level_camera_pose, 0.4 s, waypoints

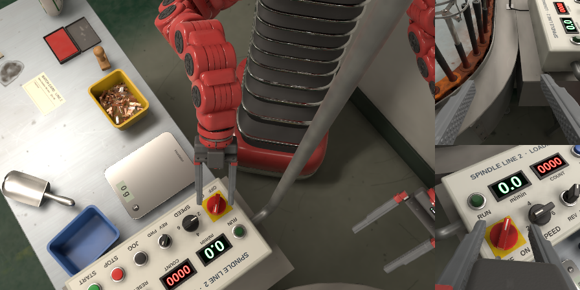R -2 882 198, -1 75 -66, -100 -1 1, 52. L 301 843 96, -70 56 -46, -60 -10 80, 80. Camera 1169, 0 94 34, 100 0 0
R499720299499575434400499501052 L575711274430556454440490580080

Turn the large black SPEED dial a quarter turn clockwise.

R485718291532576443413500450052
